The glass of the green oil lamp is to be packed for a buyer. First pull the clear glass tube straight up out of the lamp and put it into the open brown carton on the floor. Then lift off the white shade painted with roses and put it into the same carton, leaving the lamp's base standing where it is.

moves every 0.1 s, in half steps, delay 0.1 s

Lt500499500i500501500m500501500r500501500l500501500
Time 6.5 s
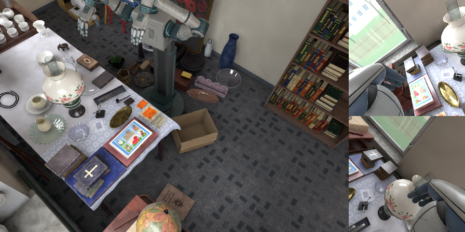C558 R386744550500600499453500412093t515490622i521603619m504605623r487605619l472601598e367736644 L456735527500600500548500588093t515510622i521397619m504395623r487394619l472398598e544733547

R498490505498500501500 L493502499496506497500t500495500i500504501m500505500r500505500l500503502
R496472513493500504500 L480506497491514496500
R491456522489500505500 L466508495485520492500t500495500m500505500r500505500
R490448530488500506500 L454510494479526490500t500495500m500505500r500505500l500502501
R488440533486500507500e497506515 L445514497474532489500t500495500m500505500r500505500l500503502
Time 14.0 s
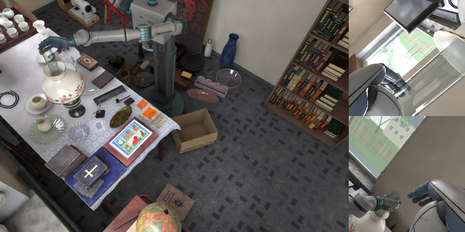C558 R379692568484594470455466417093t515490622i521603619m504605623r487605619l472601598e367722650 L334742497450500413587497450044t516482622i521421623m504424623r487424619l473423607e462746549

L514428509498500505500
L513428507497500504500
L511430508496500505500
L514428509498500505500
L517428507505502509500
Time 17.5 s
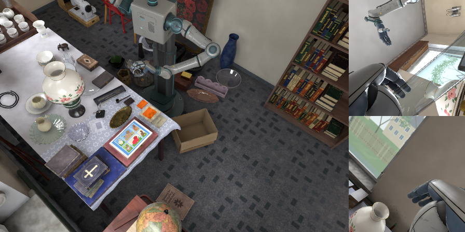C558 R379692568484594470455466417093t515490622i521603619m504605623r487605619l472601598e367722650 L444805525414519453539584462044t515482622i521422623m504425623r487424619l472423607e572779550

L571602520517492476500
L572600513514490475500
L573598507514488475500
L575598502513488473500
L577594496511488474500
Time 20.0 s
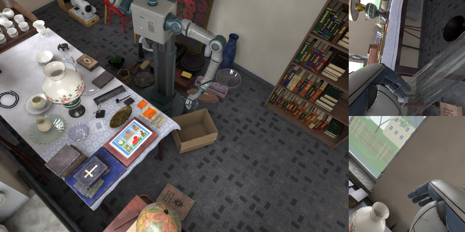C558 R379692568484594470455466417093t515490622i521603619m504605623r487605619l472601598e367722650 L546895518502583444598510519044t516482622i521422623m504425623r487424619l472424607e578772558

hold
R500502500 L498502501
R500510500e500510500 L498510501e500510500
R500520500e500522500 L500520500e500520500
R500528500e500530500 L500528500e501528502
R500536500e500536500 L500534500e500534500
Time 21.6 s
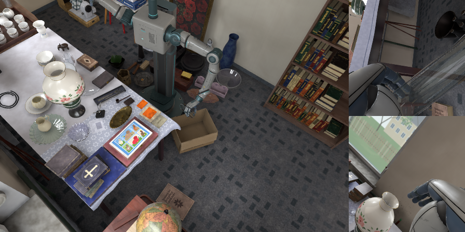C558 R379719568484594470455466417093t515490622i521603619m504605623r487605619l472601598e366747651 L546922518502583444598510518044t515482622i521422623m504425622r487424619l473423607e578798558

R500540500e502542499 L501538502t501475493l499502500e501538502
R500542500e500542500 L501542502e500542500
R500540500e500542500 L500542500e500542500
R500540500e500542500 L499540498e500540500
R500542500e500542500 L500540500e500540500
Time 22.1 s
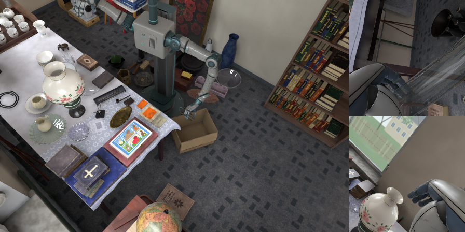C558 R379730568484594470455466417093t515490622i521603619m504605623r487605619l472601598e366759651 L546933518502583444598510518044t515482622i521421623m504425622r487424619l472423607e578809558

R500542500e498542501 L501542502e500542500
R500542500e498542501 L500542500e500540500
R500540500e501540502 L500538500e500538500
R500540500e501542502 L500540500e500540500
R500540500e500542500 L500540500e500540500
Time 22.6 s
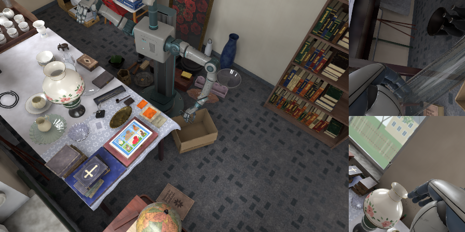C558 R379742568484594470455466417093t515490622i521603619m504605623r487605619l472601598e366770651 L546945518502583444598510518044t515482622i521421623m504425622r487424619l472423607e578821558

R500542500e500542500 L500542500e500540500
R500540500e500542500 L500540500e500540500
R501540502e500542500 L500540500e501540502
R500534500e504538498 L500534500e502534504
R500526500e504532495 L500526500e505526504
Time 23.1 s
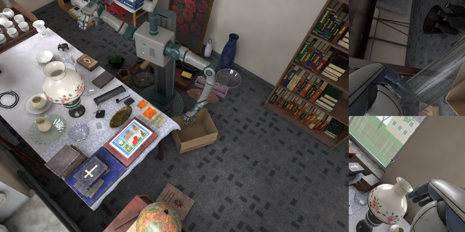C558 R379753568484594470455466417093t515490622i521603619m504605623r487605619l472601598e366781651 L546956518502583444598510518044t515482622i521421623m504425622r487424619l472423607e578832558

R500518500e503522496 L498516501e502518504
L500506500
L501502502
hold
hold
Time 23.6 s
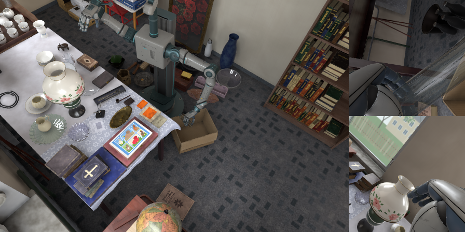C558 R379755568484594470455466417093t515490622i521603619m504605623r487605619l472601598e367786650 L546959518502583444598510518044t515482622i521421623m504425622r487424619l472423607e578836558

hold
R498504501 L500502500
R498508501e498510501 L500508500e500508500
R500516500e500518500 L500516500e500516500
R500526500e500526500 L500526500e500526500
R500534500e500536500 L501534502e500534500
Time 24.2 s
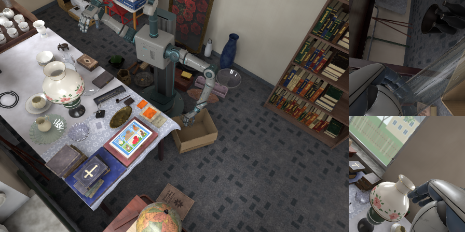C558 R379758568484594470455466417093t515490622i521603619m504605623r487605619l472601598e367788650 L546961518502583444598510518044t515482622i521421623m504425622r487424619l472423607e578838558

R500542500e499542503 L499542498e500542500
R500550500e497546504 L500550500e499548498
R500552500e496548505 L499550498e498550496
R500546500e498544501 L501544502e499544498
R500540500e500540500 L500540500e500540500
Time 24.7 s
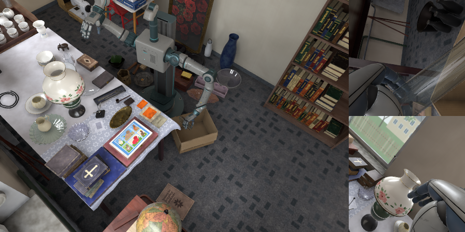C558 R379770568484594470455466417093t515490622i521603619m504605623r487605619l472601598e366799651 L546973518502583444598510518044t515482622i521421623m504425622r487424619l472423607e578850558

R500538500e500540500 L500540500e500540500
R500538500e500538500 L500538500e500538500
R500538500e500538500 L500536500e501536502
R500540500e500540500 L500538500e500538500
R500540500e500540500 L498540501e500538500
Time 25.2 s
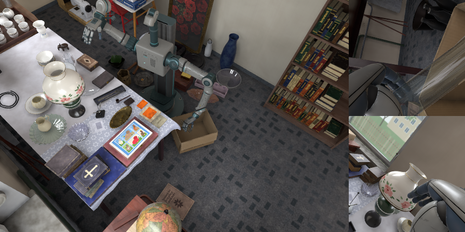C558 R379780568484594470455466417093t515490622i521603619m504605623r487605619l472601598e366810651 L546983518502583444598510518044t515482622i521421623m504425622r487424619l472423607e578861558

R500540500e500540500 L499540503e500540500
R500540500e500540500 L501540502e500538500
R500536500e500538500 L500536500e500536500
R500536500e500538500 L500536500e500536500
R500538500e500538500 L500538500e500538500
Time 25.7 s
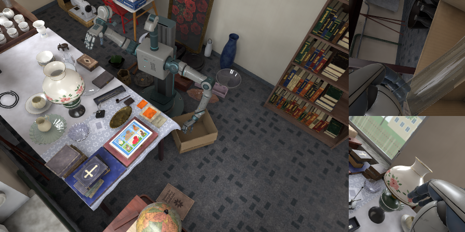C558 R379792568484594470455466417093t515490622i521603619m504605623r487605619l472601598e366821651 L546995518502583444598510518044t515482622i521421623m504425622r487424619l472423607e578872558

R500538500e500540500 L500538500e500538500
R500538500e500540500 L500538500e500538500
R500540500e501540502 L500538500e500538500
R500542500e501542502 L500540500e500540500
R500540500e500542500 L500540500e500540500
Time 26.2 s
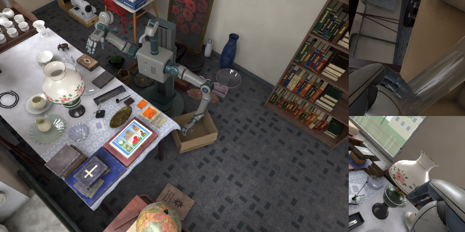C558 R379802568484594470455466417093t515490622i521603619m504605623r487605619l472601598e366832651 L546999518502583444598510518044t515482622i521421623m504425622r487424619l472423607e578882558

R500538500e500540500 L500538500e500538500
R500540500e500540500 L500538500e500538500
R500538500e500540500 L500538500e500538500
R500534500e502536499 L500534500e501534502
R500524500e504530495 L500526500e504526503
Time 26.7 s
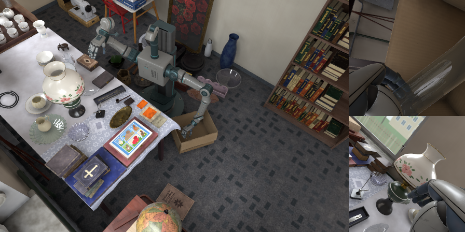C558 R379813568484594470455466417093t515490622i521603619m504605623r487605619l472601598e366843651 L546999518502583444598510518044t515482622i521421623m504425622r487424619l472423607e578893558

R500516500e504522495 L500516500e504516503
hold
Lt502475492r500501501
hold
hold
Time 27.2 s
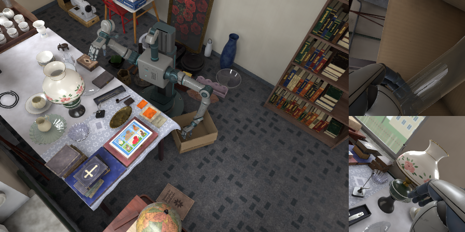C558 R379817568484594470455466417093t515490622i521603619m504605623r487605619l472601598e367847650 L546999518502583444598510518044t515482622i521421623m504425622r487424619l472423607e578897558

Lr500503500
L500504500503500501500
L497520495511500503500r500501500
L494538488522500509500
L494550483531500511500
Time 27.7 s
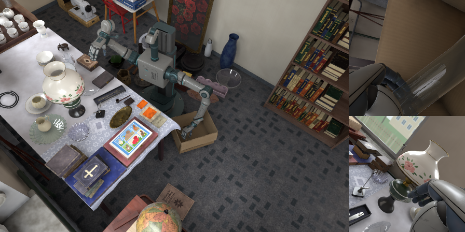C558 R379817568484594470455466417093t515490622i521603619m504605623r487605619l472601598e367847650 L546999518501584446598511519043t516481621i521421623m504425622r487425620l472423607e578898558

L494556483532500510500
L494556485530500509500
L494552488525498510500
L495546491517496507500
L497540495
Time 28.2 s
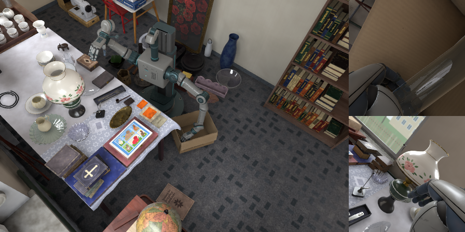C558 R379817568484594470455466417093t515490622i521603619m504605623r487605619l472601598e367847650 L544999515492595471596515522043t516481621i521421623m504425622r487425620l472423607e572912553

L500538496503498501500
L498538496503496501500
L498538496503496501500
L498540496503498501500t500476493l501501501
L500540496503498501500
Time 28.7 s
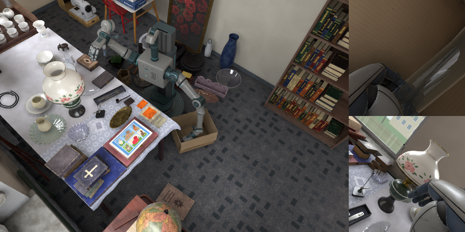C558 R379817568484594470455466417093t515490622i521603619m504605623r487605619l472601598e367847650 L543999514491597476595516525043t516481621i521421623m504425622r487424620l472423607e565924551

L501538497
L499524498500498500500t499476493r501503499
hold
hold
hold
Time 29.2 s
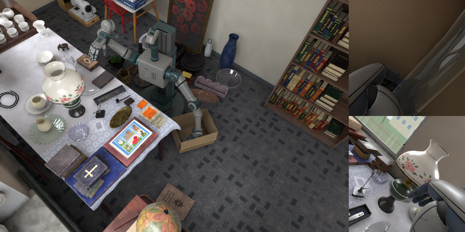C558 R379817568484594470455466417093t515490622i521603619m504605623r487605619l472601598e367847650 L543999513490597478595516527043t515481621i521421623m504425622r488423620l472423607e558933552

L502502499
L502506499497498499500
L500510500
L500512500
L500510500
L500510500
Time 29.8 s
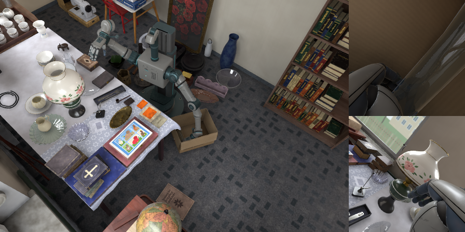C558 R379817568484594470455466417093t515490622i521603619m504605623r487605619l472601598e367847650 L543999513490597477595516528042t515481621i521422623m504425622r488423620l472423607e557935553

L500510500
L500512500
L500500500r500505499l501502500
Lt502479495m500507499l500502500
hold
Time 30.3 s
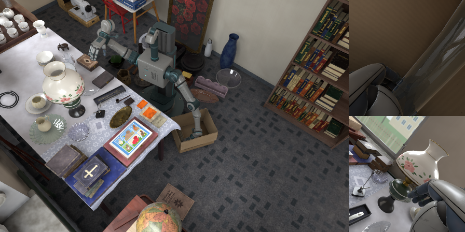C558 R379817568484594470455466417093t515490622i521603619m504605623r487605619l472601598e367847650 L543999513491597477595516528042t515480621i521421623m504425622r488423620l472423607e556936553

hold
hold
hold
L498498501t500488498i500504500m500503499r500502500
L498496501t499500500i500501500m500499500r500499500l500499500
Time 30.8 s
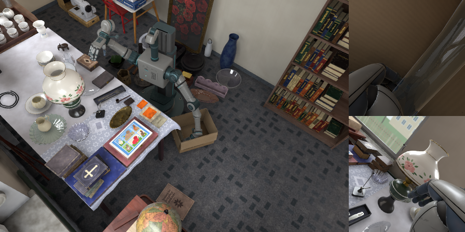C558 R379817568484594470455466417093t515490622i521603619m504605623r487605619l472601598e367847650 L543999513491597477595516528042t516481621i521422623m504426623r488424620l472424607e556936553

L500496500t500502500i500498500m500498500r500498500
Lt500504500i500496500m500496500r500495500l500496499
Lt500507500i500493500m500491500r500492500l500489497
Lt499507500i500493500m500493500l500490498
Lt499504500i500497500m500495500l501496499
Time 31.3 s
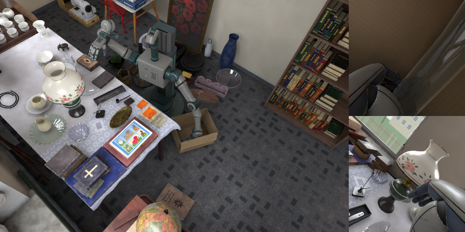C558 R379817568484594470455466417093t515490622i521603619m504605623r487605619l472601598e367847650 L543999513490597477595516528052t516486622i521418623m504421623r488419620l472420606e557935553

Lt499500500i500501500
Ll501500500
Ll500499500
hold
hold
R500498500 L500498500
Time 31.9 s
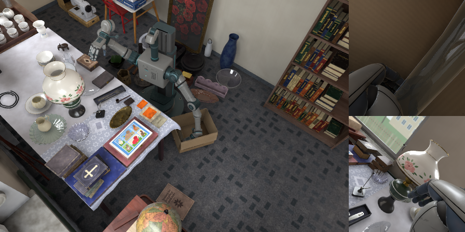C558 R379817568484594470455466417093t515490622i521603619m504605623r487605619l472601598e367847650 L543999513490597477595516528058t515489622i521416623m504416623r488415620l473414605e557935553

R500492500e500492500 L500492500e503492501
R500486500e500486500 L501486497e500486500
R500478500e498478501 L502478499e498478501
R500472500e498470501 L500470500e498470501
R500464500e498462501 L500464500e498462501
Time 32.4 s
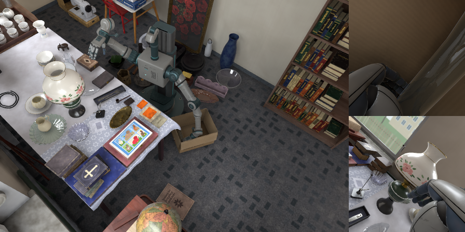C558 R379814568484594470455466417093t515490622i521603619m504605623r487605619l472601598e367844650 L543999513490597477595516528058t515489622i521416623m504416623r488415620l473414605e557932553

R500458500e500460500 L498458501e502458499
R500452500e504454498 L500452500e507448496
R501452502e504454498 L500450500e509448495
R500454500e504456498 L500454500e505452497
R499460498e502460499 L500460500e502458499
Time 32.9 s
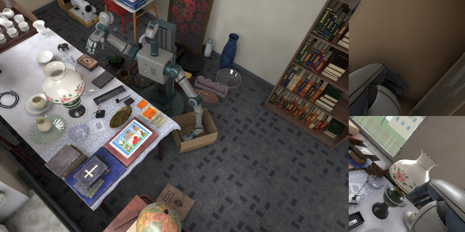C558 R379800568484594470455466417093t515490622i521603619m504605623r487605619l472601598e368832650 L543999513490597477595516528058t515489622i521416623m504416623r488415620l473414605e559919552

R500464500e500462500 L500464500e498464501
R500462500e498462501 L500464500e498464501
R500464500e498462501 L501464502e498464501
R502462499e500462500 L500460500e500460500
R500462500e499462498 L500462500e500460500
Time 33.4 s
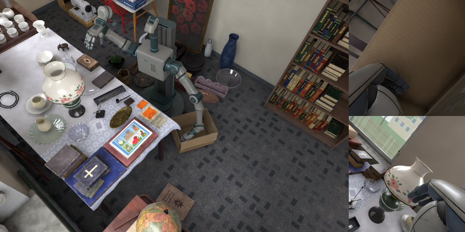C558 R379790568484594470455466417093t515490622i521603619m504605623r487605619l472601598e368822650 L543999513490597477595516528058t515489622i521416623m504416623r488415620l473414605e559908552

R500462500e500462500 L500462500e500462500
R500462500e500462500 L500462500e500462500
R500462500e500462500 L500462500e500462500
R500462500e500462500 L500462500e500462500
R500462500e500462500 L500462500e500462500
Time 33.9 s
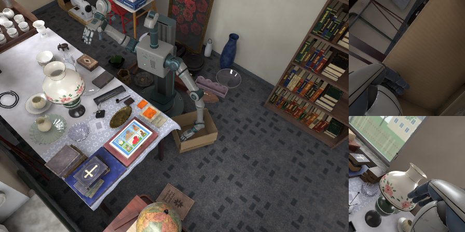C558 R379780568484594470455466417093t515490622i521603619m504605623r487605619l472601598e368811650 L543999513490597477595516528058t515489622i521416623m504416623r488415620l473414605e559897552

R500462500e500462500 L500462500e500462500
R500462500e500462500 L500462500e500462500
R500462500e500462500 L500464500e500462500
R500466500e498464501 L500466500e498466501
R500466500e498464501 L500464500e498466501
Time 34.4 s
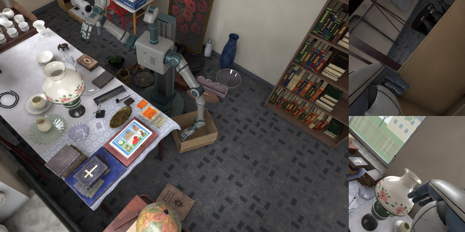C558 R379770568484594470455466417093t515490622i521603619m504605623r487605619l472601598e368801650 L543999513491597477595516528058t515489622i521416623m504416623r488415620l473414605e559887552

R500462500e500462500 L500460500e500460500
R500460500e500460500 L500462500e500460500
R500462500e498462501 L500464500e498462501
R500462500e498462501 L500462500e500462500
R500460500e500460500 L500460500e502458499
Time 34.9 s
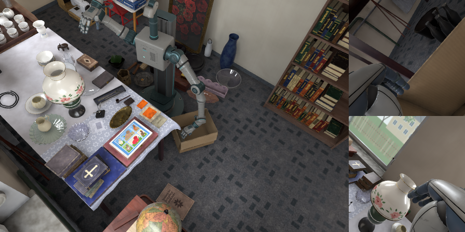C558 R379758568484594470455466417093t515490622i521603619m504605623r487605619l472601598e368790650 L543999513491597477595516528058t515489622i521416623m504416623r488415620l473414605e558877552

R500460500e500460500 L500460500e502460499
R500462500e498462501 L500462500e500462500
R500462500e500462500 L500462500e500462500
R500464500e498462501 L500464500e498462501
R500462500e498462501 L500462500e500462500
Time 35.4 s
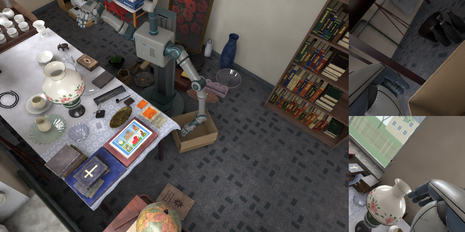C558 R379748568484594470455466417093t515490622i521603619m504605623r487605619l472601598e368779650 L543989513490597477595516528058t515489622i521416623m504416623r488415620l473414605e559866552

R500462500e498462501 L500462500e500462500
R500462500e500462500 L500462500e500462500
R500464500e498464501 L500464500e498464501
R500468500e496466502 L500468500e493470504
R500476500e493472504 L500476500e489480505
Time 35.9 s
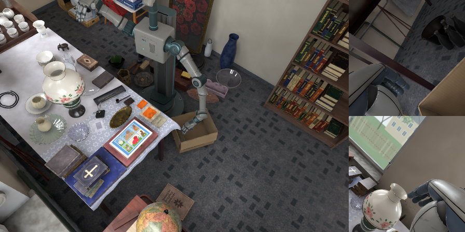C558 R379737568484594470455466417093t515490622i521603619m504605623r487605619l472601598e368769650 L543978513491597477595516528058t515489622i521416623m504416623r488415620l473414605e558856552

R500484500e496480502 L500484500e493486504
R500490500e500490500 L500490500e498490501
hold
hold
hold
R500496500 L499496498
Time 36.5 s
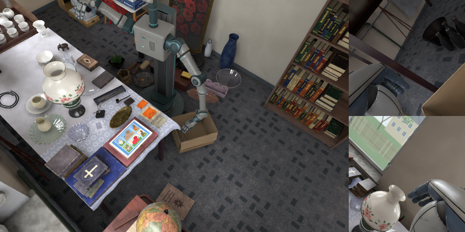C558 R379734568484594470455466417093t515490622i521603619m504605623r487605619l472601598e367765650 L543975513490597477595516528058t515489622i521416623m504416623r488415620l473414605e557852553

R500488500e500488500 L500488500e502488499
R500476500e500476500 L500476500e500476500
R500466500e500464500 L500464500e500464500
R500456500e502458499 L500456500e504454498
R500450500e505452497 L500450500e509446495
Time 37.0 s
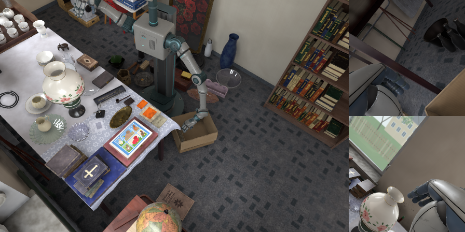C558 R379731568484594470455466417093t515490622i521603619m504605623r487605619l472601598e367760650 L543971513490597477595516528058t515489622i521416623m504416623r488415620l473414605e557847553

R500454500e504456498 L500454500e505452497
R500458500e500460500 L500460500e500458500
R500462500e500462500 L500462500e500462500
R500462500e500462500 L500462500e500462500
R500462500e500462500 L500460500e500460500
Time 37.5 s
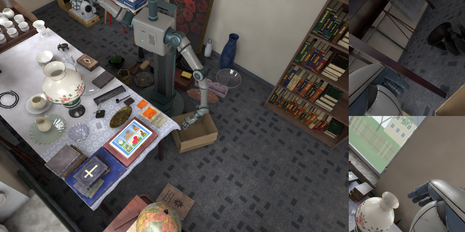C558 R379717568484594470455466417093t515490622i521603619m504605623r487605619l472601598e368748650 L543957513491597477595516528058t515489622i521416623m504416623r488415620l473414605e559835552

R500460500e500460500 L501460502e502458499
R500462500e500462500 L500462500e500460500
R500464500e498464501 L500464500e498466501
R500460500e500460500 L500462500e501460502
R500460500e500460500 L500460500e502458499
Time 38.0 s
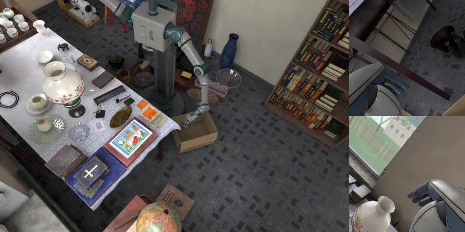C558 R379707568484594470455466417093t515490622i521603619m504605623r487605619l472601598e368738650 L543947513490597477595516528058t515489622i521416623m504416623r488415620l473414605e559824552

R500464500e498464501 L500464500e500462500
R500464500e498464501 L500464500e498464501
R500462500e500462500 L500462500e498462501
R500462500e498462501 L500462500e498462501
R500470500e495466503 L500468500e493470504
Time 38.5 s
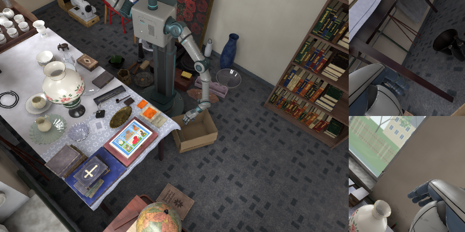C558 R379696568484594470455466417093t515490622i521603619m504605623r487605619l472601598e368727650 L543936513491597477595516528058t515489622i521416623m504416623r488415620l473414605e559813552

R500480500e493476504 L500480500e489484505
Le492494502
hold
hold
hold
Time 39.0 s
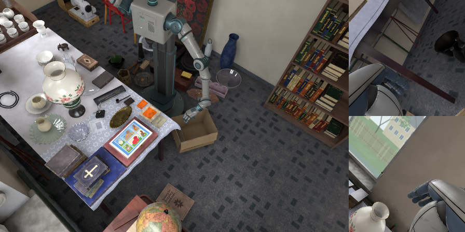C558 R379692568484594470455466417093t515490622i521603619m504605623r487605619l472601598e367722650 L543932513490597477595516528058t515489622i521416623m504416623r488415620l473414605e557810553

hold
L507482478498494501500t500497500i500506500m500505500r500504500l500504501
L515466454496488502500
L519452436495486503500t500497500m500505500r500504500l500504501
L520442425493482504500t500497500r500504500l500503501
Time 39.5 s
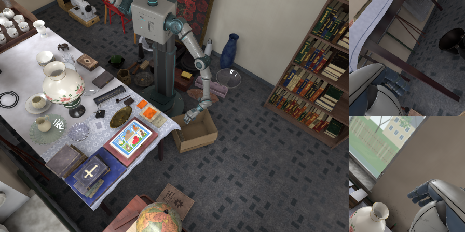C558 R379691568484594470455466417093t515490622i521603619m504605623r487605619l472601598e367722650 L544929509491596475594517531054t515488622i521419623m504418623r488417620l472416606e558807551

L519430414492480506500
L514422409492478506500t500499500
L511418409492478506500t500496500i500504500m500502500
L506412407491478509500t500499500i500501500m500501500
L499410411492478511500t500493499i500505500m500502500e522458500
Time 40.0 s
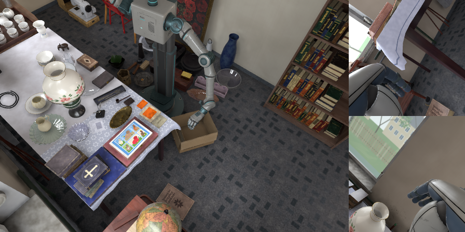C558 R379691568484594470455466417093t515490622i521603619m504605623r487605619l472601598e367722650 L549909484492594467585524548047t515484622i521422623m504422623r488422620l472420607e564794547

L492408414492478511500t500501500i500498500m500499500
L483408419492480511500
L475408421492482511500
L468408424494484510500
L460404426494484510500
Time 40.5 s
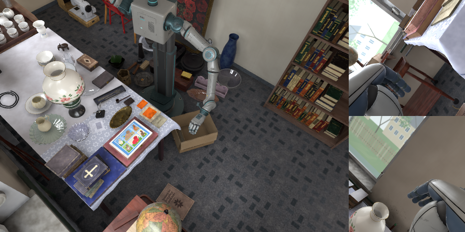C558 R379691568484594470455466417093t515490622i521603619m504605623r487605619l472601598e367722650 L546886463490591459572535560045t515482622i521422623m504422623r488422620l472420607e569783547

L452406433495484512500
L445406436497486511500
L437406443498488510500
L433408449497490508500
L427408454497492508500
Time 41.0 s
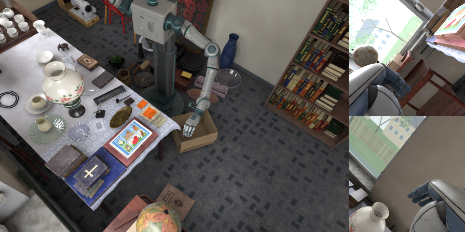C558 R379691568484594470455466417093t515490622i521603619m504605623r487605619l472601598e367722650 L532858442488588454558544569046t515483622i521422623m504422623r488422620l472420607e570776547

L422408457497494508500
L416410464499496507500e487508489
L413412471500496504500
L414414477499498503500
L411410480497498504500
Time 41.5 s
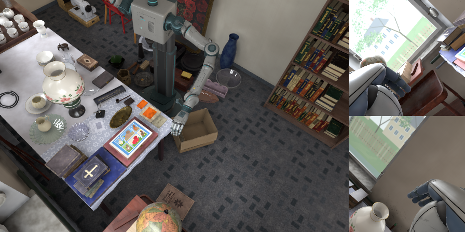C558 R379691568484594470455466417093t515490622i521603619m504605623r487605619l472601598e367722650 L512836432485587452551548571046t515483622i521422623m504422623r488422620l472420607e567776544

L406412488499500503500
L406416492
R500500500 L404416498
L405418504500502500500
L404420509499504498500e455500469
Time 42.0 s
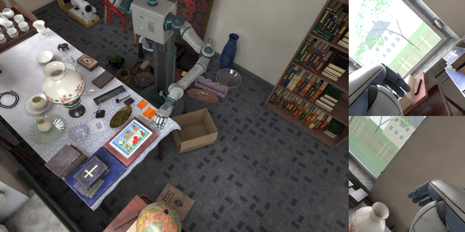C558 R379691568484594470455466417093t515490622i521603619m504605623r487605619l472601598e367722650 L484810428484586452549549572046t515483622i521422623m504422623r488422620l472420607e559776536

L401420513499506498500e450498469
L399424518499506498500e446494469
L399426523499506498500e442488469
L399428527499506498500e438486471
L401430531499506498500e438482476
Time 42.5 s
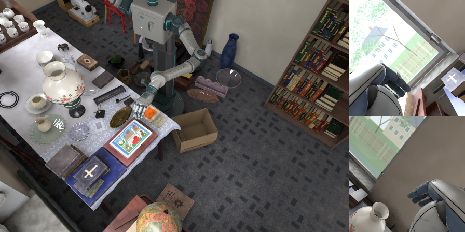C558 R379691568484594470455466417093t515490622i521603619m504605623r487605619l472601598e367722650 L457788433483586452553549569046t515483622i521422623m504422623r488422620l472420607e544774527

L399434536499508498500e435482479
L398438541499508498500e432474481
L396444547499508498500
L398448550499510498500
L397454553502510499500
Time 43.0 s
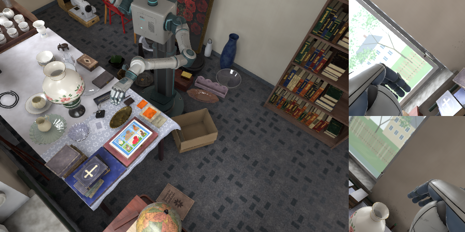C558 R379691568484594470455466417093t515490622i521603619m504605623r487605619l472601598e367722650 L428770443481586453559548565046t515483622i521422623m504422623r488422620l472420607e525768521

L397456558502510499500e420476498
L397464562504510498500e421478504
L398472564504512498500e421478509
L398474568504512500500e424476514
L398482573504512500500e420478519
